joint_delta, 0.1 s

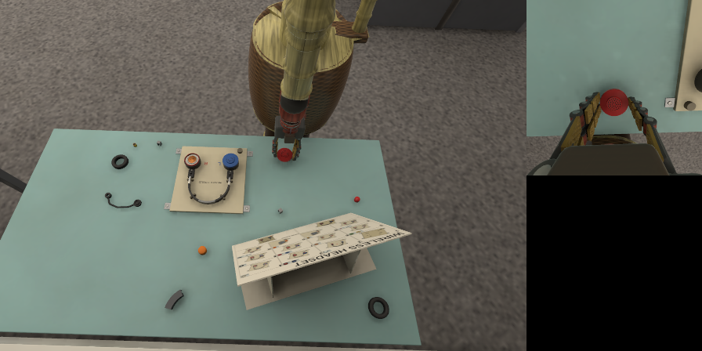R joints 8 26 42 123 0 -12 -8, 311 -39 45, 0 0 -100, 1 -100 0, 56. Torso joints 364. Base. Camera 851 -122 887, -47 1 -88, -3 100 2

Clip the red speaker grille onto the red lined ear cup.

R531458477529500539470491 B500500500
